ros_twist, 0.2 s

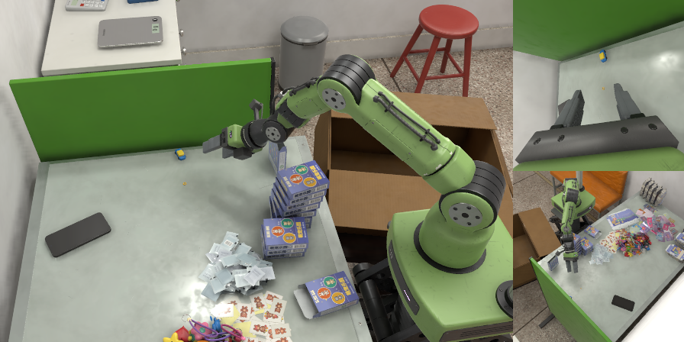R 480 -398 876, 64 -41 -65, -76 -22 -61, 56. Camera 545 588 1836, -12 -68 -73, -99 16 1

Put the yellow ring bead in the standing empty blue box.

twist: {linear: {x: 0.125, y: 0.003, z: -0.095}, angular: {x: -0.98, y: 0.56, z: 0.59}}
gripper: {position: 0.056}
